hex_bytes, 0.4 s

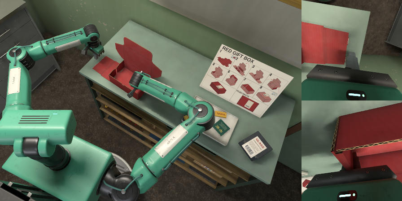R 37 1041 641, 28 88 38, -81 0 58, 9. L -289 1022 834, -7 100 4, -81 -8 58, 0. Base. Camera 1060, 5 88 46, 100 -5 0

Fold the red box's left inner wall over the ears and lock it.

800800800800800800ECB8007479147F77FA7F1FFF800800800
